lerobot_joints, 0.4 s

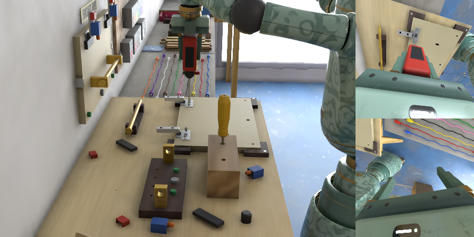R joints 124 65 -86 105 -130 146 -48, 437 -344 281, -1 1 -100, 57 -82 -1, 110. L joints 110 5 -89 63 -122 118 -66, 568 8 185, 1 -1 -100, -100 -9 -1, 42. Torso joints 268. Base. Camera 390 1494 593, 13 -92 -38, -99 -14 0
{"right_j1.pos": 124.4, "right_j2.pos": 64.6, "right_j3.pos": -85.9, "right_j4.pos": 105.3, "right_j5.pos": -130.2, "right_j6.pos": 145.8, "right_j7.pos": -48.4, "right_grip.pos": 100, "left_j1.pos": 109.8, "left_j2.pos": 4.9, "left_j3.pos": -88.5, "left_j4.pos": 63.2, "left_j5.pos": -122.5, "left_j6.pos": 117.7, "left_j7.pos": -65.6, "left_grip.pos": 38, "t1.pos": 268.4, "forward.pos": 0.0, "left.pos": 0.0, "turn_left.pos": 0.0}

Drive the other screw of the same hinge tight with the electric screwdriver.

{"right_j1.pos": 124.6, "right_j2.pos": 64.4, "right_j3.pos": -86.0, "right_j4.pos": 105.0, "right_j5.pos": -130.3, "right_j6.pos": 145.9, "right_j7.pos": -48.6, "right_grip.pos": 100, "left_j1.pos": 109.0, "left_j2.pos": 5.1, "left_j3.pos": -88.7, "left_j4.pos": 63.5, "left_j5.pos": -122.6, "left_j6.pos": 117.1, "left_j7.pos": -65.4, "left_grip.pos": 29, "t1.pos": 267.7, "forward.pos": 0.1, "left.pos": 0.0, "turn_left.pos": 0.0}
